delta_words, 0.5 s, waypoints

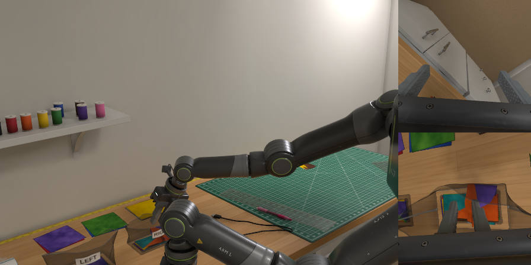R -154 683 1294, -46 88 10, 75 33 57, 22. L -50 632 803, 0 100 0, -13 0 -99, 110. Camera 1648, -1 29 96, 100 3 0

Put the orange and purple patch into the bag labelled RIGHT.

R right 6 up 17 near 3 tipleft 1 L right 0
